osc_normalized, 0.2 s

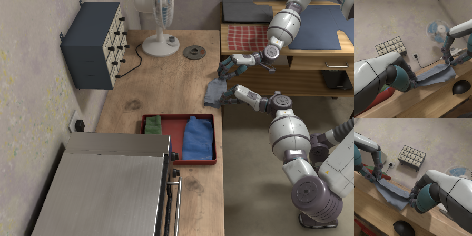R 619 -223 839, 69 30 -66, 64 15 75, 0, tips 22 52 150, 30 70 152, 6 71 152. L 614 -51 844, 70 -27 -66, -65 13 -75, 0, tips 22 -49 154, 29 -67 156, 6 -60 154. Base. Camera 700 985 1855, 9 -67 -74, -100 -9 -4

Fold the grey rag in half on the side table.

[0.000, 0.000, 0.000, 0.000, 0.000, 0.000, 1.00, -0.002, -0.032, 0.011, 0.000, 0.018, 0.006, 0.000, 0.001, 0.008, 0.000, 0.000, 0.000, 0.000, 0.000, 0.000, 1.00, 0.000, 0.000, 0.000, 0.000, 0.000, 0.000, 0.000, 0.000, 0.000, 0.000, 0.000, 0.000]
